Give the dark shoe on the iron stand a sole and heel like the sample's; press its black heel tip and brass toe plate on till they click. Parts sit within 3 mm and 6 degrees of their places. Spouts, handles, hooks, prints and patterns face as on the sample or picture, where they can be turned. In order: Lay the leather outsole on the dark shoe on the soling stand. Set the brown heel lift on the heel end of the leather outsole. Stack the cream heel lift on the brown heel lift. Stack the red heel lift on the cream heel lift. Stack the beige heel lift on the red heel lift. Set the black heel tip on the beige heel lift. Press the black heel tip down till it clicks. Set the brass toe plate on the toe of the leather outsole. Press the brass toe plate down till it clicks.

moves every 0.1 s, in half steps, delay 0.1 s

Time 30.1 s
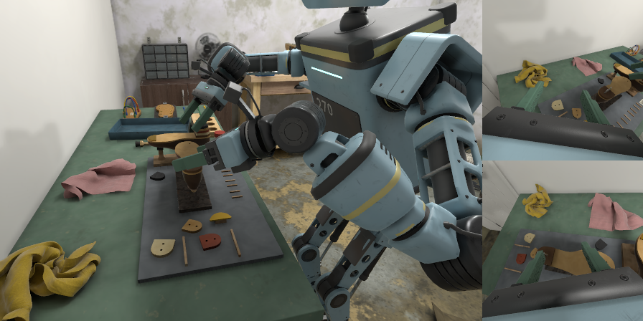C526 R463568446444571456438500579071e487539547 L474559373415543531538508592071e582576333

R479482583498466503500 L455590514498476479500
R479482583498464503500 L458590514498478479500
R480482585497464500500e562484592 L461592513498478479500
R480482585497464500500e559484575 L463594513501478478500
R481482583498464503500 L466592512503478480500
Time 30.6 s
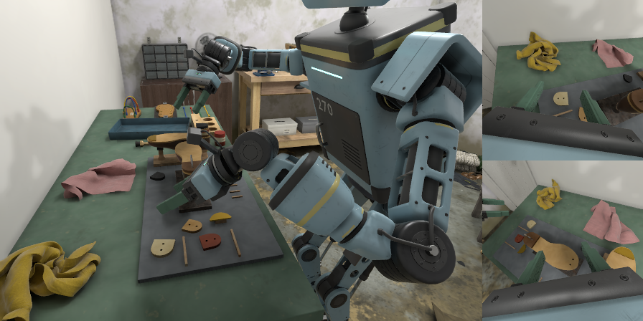C526 R457563469461569439416500554071e502537576 L462584377421560512518504598071e570586344

R483484577499468502500 L473584510501480481500
R486488567497472500500 L480578507502482484500
R491490550497476500500 L489558502501486488500
R492492534499484502500 L497542500500492493500
R497496515500492500500 L500524500501496496500
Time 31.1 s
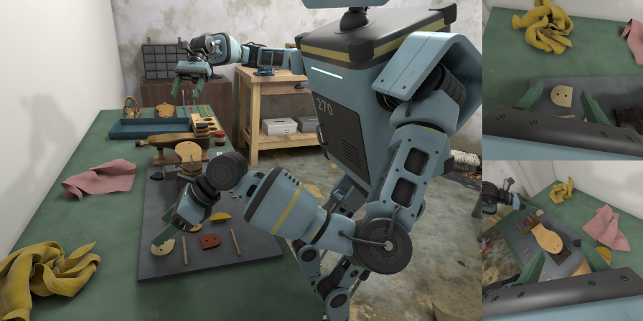C526 R453559489479567429404500529071e513536588 L455606379431572500501501600071e563592355

R500500503 L502514501
hold
L501502498
hold
hold
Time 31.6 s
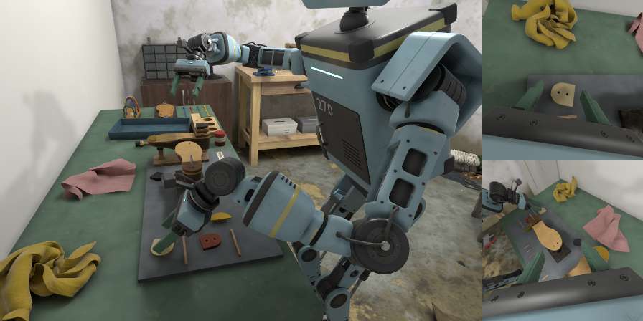C526 R452559491481567428403500526071e514536588 L455610380432573499499500600071e563593356

hold
L494512505
L487522508
L488524506
L493520502
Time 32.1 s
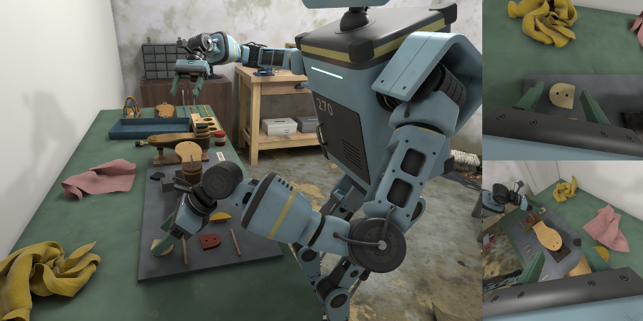C526 R452559491481567428403500526071e514536588 L453613380432573499499500600071e562593357

L499522502
L502520501
hold
L500504500
hold
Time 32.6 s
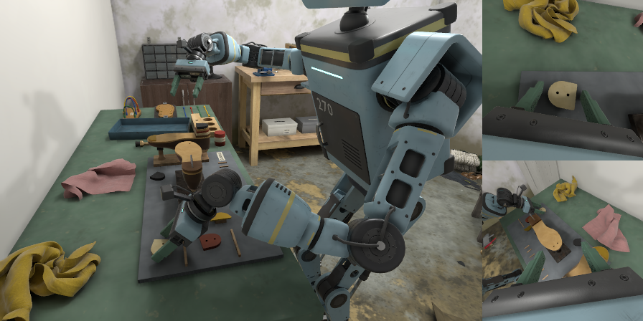C526 R452559491481567428403500526071e514536588 L453617381432573499499500600071e563595359

hold
L500498500500500500472
hold
hold
hold
